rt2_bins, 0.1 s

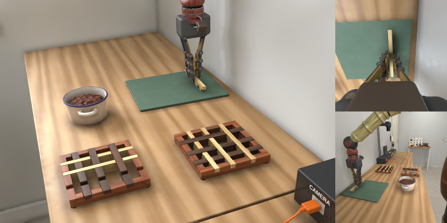R 819 -34 46, 0 -1 -100, 96 -28 0, 10. Base. Camera 146 -952 524, 46 75 -47, 84 -55 -5

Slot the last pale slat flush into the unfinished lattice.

0 127 128 134 128 128 128 242 128 128 128
